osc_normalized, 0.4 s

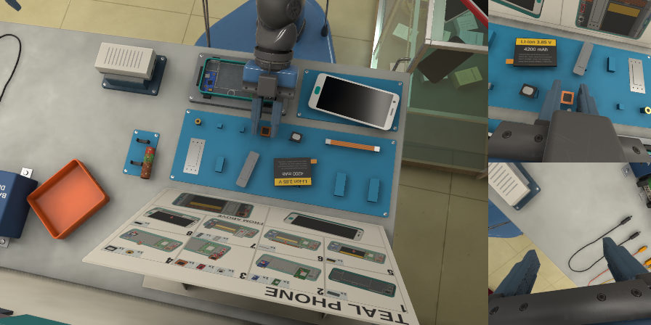R 521 -272 1046, 8 5 -100, 97 -25 7, 94. L 465 220 879, 72 17 -67, 23 -97 0, 26. Base. Camera 698 357 1620, -20 -19 -96, -41 91 -9

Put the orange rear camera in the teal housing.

[0.000, 0.000, 0.000, 0.000, 0.000, 0.000, -1.00, 0.001, 0.000, -0.017, 0.001, 0.000, -0.003, 0.54, 0.000, 0.000, 0.000]
